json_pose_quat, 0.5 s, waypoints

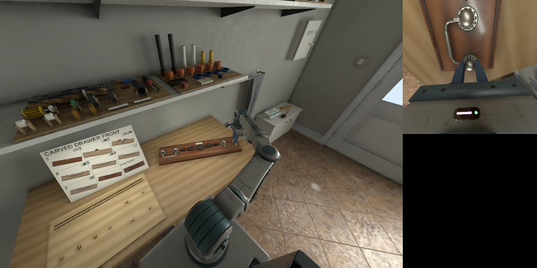R 362 -589 59, 1 1 -100, 88 -47 0, 23. Base. Camera -14 94 766, 55 -50 -67, -67 -74 0
{"arm": {"position": [0.362, -0.589, 0.059], "rotation": [0.002, -0.858, -0.513, -0.005], "gripper": 0.023}, "base": [0.000, 0.000, 0.000]}

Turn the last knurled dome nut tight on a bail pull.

{"arm": {"position": [0.362, -0.588, 0.060], "rotation": [0.005, -1.000, 0.012, -0.001], "gripper": 0.010}, "base": [0.000, 0.000, -0.001]}
